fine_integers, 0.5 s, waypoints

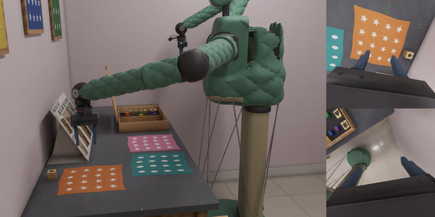R 321 -584 394, 0 0 -100, 0 -100 0, 110. L 671 635 157, -6 16 -99, 96 27 -1, 60. Base. Camera 222 1930 635, 9 -97 -24, -100 -9 -1
32122,-58395,39405,-31412,8,18,11000,67113,63482,15683,-18158,-23817,-1370,5982,0,0,0

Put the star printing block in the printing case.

32166,-58420,39376,-31404,8,6,11000,79617,66824,11859,-17766,-24030,-1471,5982,-8,3,11
